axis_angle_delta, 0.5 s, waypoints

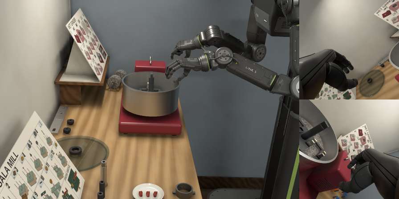R 444 -119 265, 27 -38 -88, 96 1 29, 24, tips 12 14 104, 12 64 106, 5 36 62, -8 34 56, -18 33 50. L 500 230 302, 58 0 -82, -82 0 -58, 22, tips 12 -22 104, 18 -57 106, 3 -57 106, -11 -58 102, -23 -59 92. Base. Camera 639 1555 795, -4 -91 -40, -100 2 5

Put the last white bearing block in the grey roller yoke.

right position: -1.3 -17.7 -12.0; rotation: -0.70 0.70 -0.13 14.9; gripper: 2.4; thumb: 0.0 0.0 0.0; index: 0.0 0.0 0.0; middle: 0.0 0.0 0.0; ring: 0.0 0.0 0.0; little: 0.0 0.0 -0.1
left position: 0.0 -0.1 0.0; rotation: 0.91 0.22 0.34 0.1; index: 0.0 0.0 0.0; middle: 0.0 0.0 0.0; little: -0.1 0.0 0.0
base: 0.0 0.0 0.0
